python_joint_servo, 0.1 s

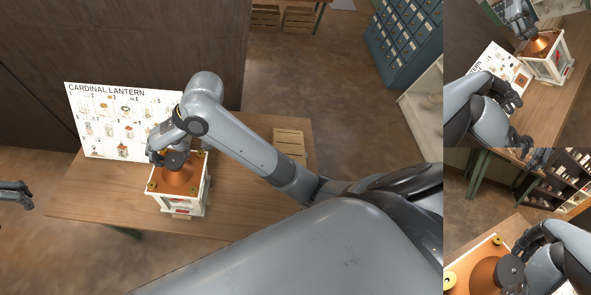R joints 14 20 -31 131 45 -94 -17, 413 -10 1119, -2 0 -100, 25 97 -1, 47, tips 16 12 123, 26 76 125, 6 75 124, -14 43 56. L joints 93 124 -121 120 -47 45 104, 385 329 1168, -1 1 -100, -50 87 1, 45, tips 17 -16 123, 26 -77 125, 6 -77 125, -13 -40 66. Torso joints 853. Base. Head -23 57. Camera 114 -27 1594, 50 -21 -84, -39 -92 0
right.servo_j([0.240, 0.342, -0.535, 2.291, 0.784, -1.645, -0.296])
right.gripper.move(0.047)
right.move_thumb(0.016, 0.012, 0.123)
right.move_index(0.026, 0.076, 0.125)
right.move_middle(0.006, 0.075, 0.124)
right.move_ring(-0.014, 0.043, 0.056)
left.servo_j([1.632, 2.160, -2.119, 2.095, -0.814, 0.793, 1.818])
left.gripper.move(0.045)
left.move_thumb(0.017, -0.016, 0.123)
left.move_index(0.026, -0.077, 0.125)
left.move_middle(0.006, -0.077, 0.125)
left.move_ring(-0.013, -0.040, 0.066)
torso.move(0.853)
base.move(0.000, 0.000, 0.000)
head.move(-0.401, 1.001)

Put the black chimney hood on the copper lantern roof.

right.servo_j([0.236, 0.344, -0.539, 2.287, 0.780, -1.636, -0.301])
right.gripper.move(0.032)
right.move_thumb(0.017, 0.024, 0.123)
right.move_index(0.026, 0.070, 0.124)
right.move_middle(0.006, 0.070, 0.123)
right.move_ring(-0.013, 0.043, 0.056)
left.move_index(0.027, -0.077, 0.125)
